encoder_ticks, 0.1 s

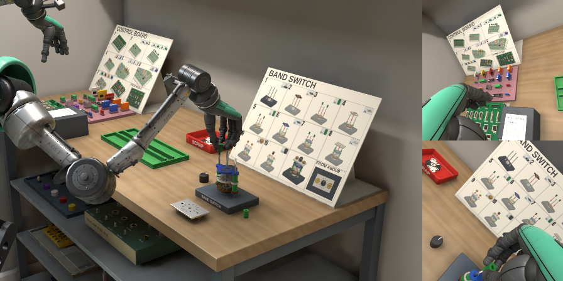R joints -13 51 75 100 59 -97 -12, 282 -673 988, 0 0 -100, 92 -40 0, 3, tips 16 39 124, 22 57 125, 4 57 125, -13 51 121, -28 53 109. L joints 121 13 -81 90 -105 95 -105, 506 -67 1127, 0 0 -100, -100 0 0, 96, tips 15 12 123, 21 -106 124, 4 -106 125, -13 -107 122, -28 -104 102. Torso joints 211. Base. Camera -1091 -1107 1525, 89 30 -34, 32 -95 1
1895,2623,2904,3189,2724,946,1913,3,16,39,124,22,57,125,4,57,125,-13,51,121,-28,53,109,3423,2194,1127,3071,851,3133,855,96,15,12,123,21,-106,124,4,-106,125,-13,-107,122,-28,-104,102,211,0,0,2048

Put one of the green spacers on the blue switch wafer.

1895,2622,2902,3188,2723,948,1912,0,16,50,121,21,50,123,4,53,124,-13,51,121,-28,54,109,3423,2193,1127,3070,851,3133,855,96,15,12,123,21,-106,124,4,-106,125,-13,-107,122,-28,-104,102,211,0,0,2048
